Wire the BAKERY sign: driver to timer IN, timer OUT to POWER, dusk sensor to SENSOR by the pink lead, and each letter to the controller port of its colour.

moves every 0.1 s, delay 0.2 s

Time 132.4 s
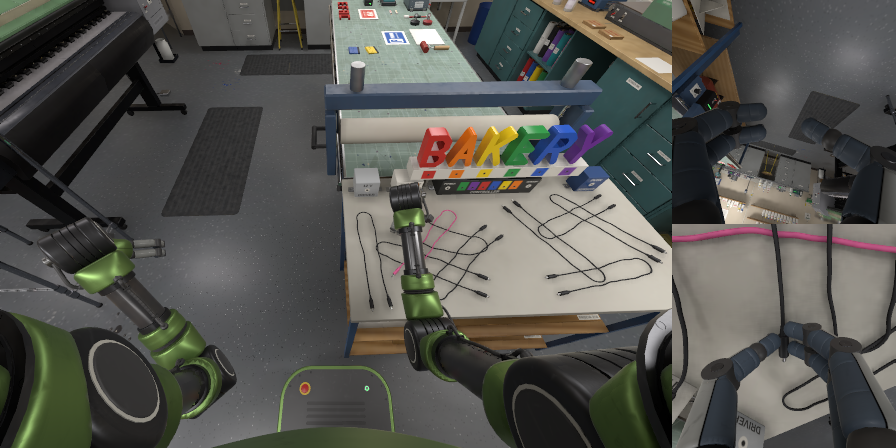C555 R557683374500600500447500415004t500488645i512509646m488510647e556654277 L383649330511587548402519488031t500525630i512476631m488476631e435657259 E500555

Rt500506498i500496498m500494498
hold
Rt500507497i500495498m500493497
hold
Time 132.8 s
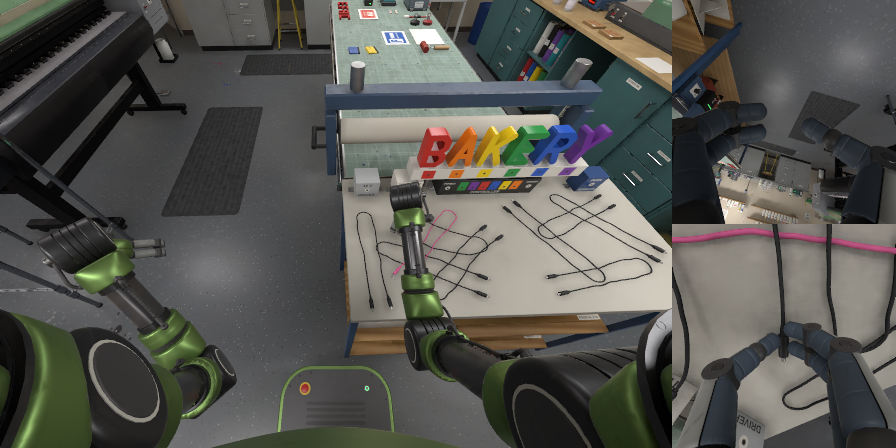C555 R557683374500600500447500415005t500488645i512509646m488510647e556654277 L383649330511587548402519488031t500525630i512476631m488476631e435657259 E500555

hold
Rt500504499i500497499m500495498
hold
hold
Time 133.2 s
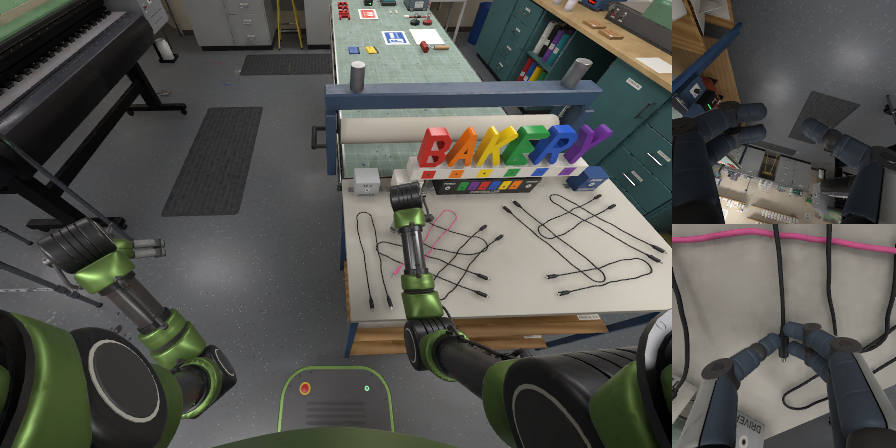C555 R557683374500600500447500415004t500488645i512508646m488510647e556654277 L383649330511587548402519488031t500525630i512476631m488476631e435657259 E500555

hold
Rt500503499i500497499m500497499
Rt500503498i500497499m500497499
Rt500501502i500499502m500499502
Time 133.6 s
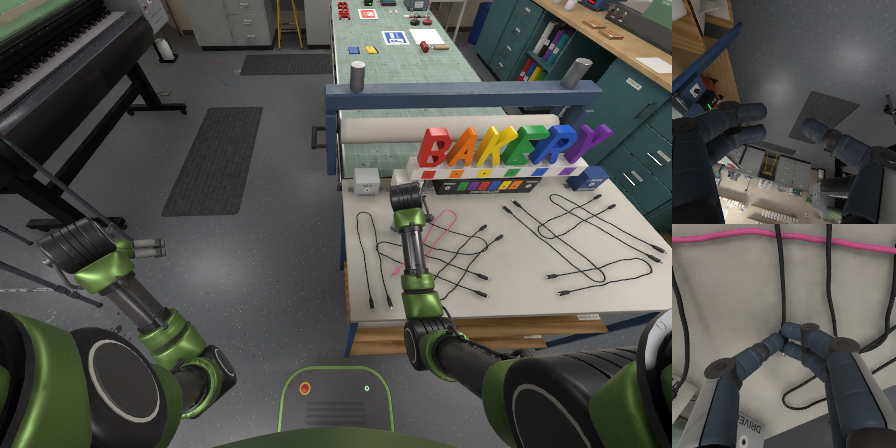C555 R557683374500600500447500415000t500491644i512506645m488506645e556654277 L383649330511587548402519488031t500525630i512476631m488476631e435657259 E500555

hold
Rt500501502i500500501
Rt500501501i500500501m500500501
Rt500488504i500513504m500513504
Rt500464507i500535507m500535507
Rt500451504i500556502m500556502
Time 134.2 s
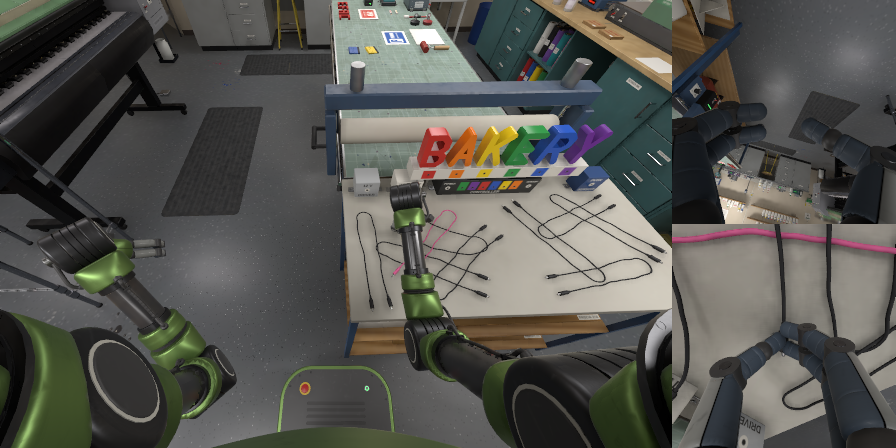C555 R557683374500600500447500415000t500493646i512505647m488505647e556654277 L383649330511587548402519488031t500525630i512476631m488476631e435657259 E500555

Rt500447497i500554497m500554497
Rt500468495i500536494
Rt500478494i500521494m500521494
hold
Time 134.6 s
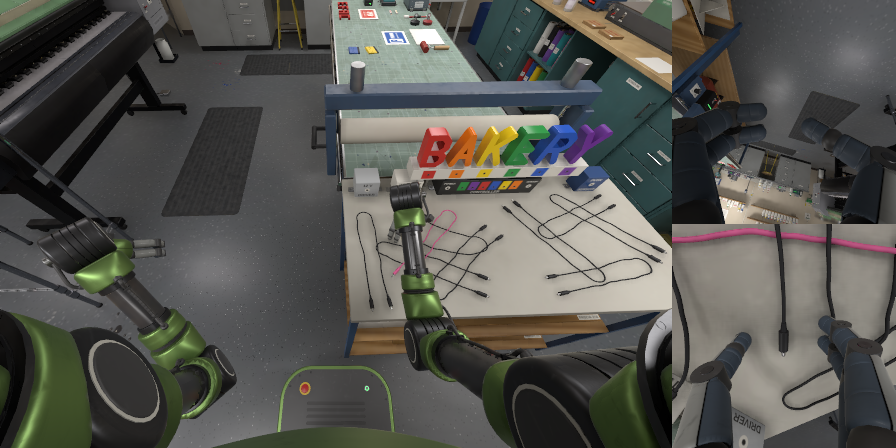C555 R557683374500600500447500415089t500447652i512553653m488553653e556654277 L383649330511587548402519488031t500525630i512476631m488476631e435657259 E500555

hold
Rt500504499i500496499m500496499
Rt500511500i500489500m500489500
Ri500489500m500489500
